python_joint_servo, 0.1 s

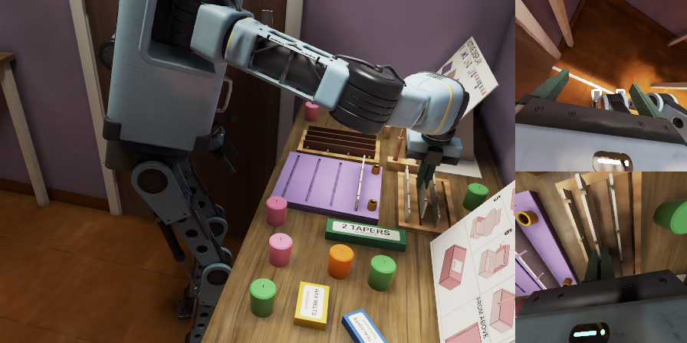R joints 88 41 -93 76 -98 74 -30, 540 -293 863, 0 0 -100, 92 -39 0, 3. L joints -36 8 -10 109 0 -25 3, 138 196 638, 52 -16 -84, -18 -98 7, 110. Torso joints 491. Base. Camera 4 -1076 1447, 14 82 -55, 99 -15 3
right.servo_j([1.541, 0.715, -1.626, 1.333, -1.717, 1.293, -0.524])
right.gripper.move(0.003)
left.servo_j([-0.632, 0.140, -0.183, 1.900, -0.008, -0.443, 0.052])
left.gripper.move(0.110)
torso.move(0.491)
base.move(0.000, 0.000, 0.000)

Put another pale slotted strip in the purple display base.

right.servo_j([1.612, 0.778, -1.646, 1.494, -1.697, 1.342, -0.432])
right.gripper.move(0.000)
left.servo_j([-0.632, 0.139, -0.183, 1.901, -0.008, -0.443, 0.051])
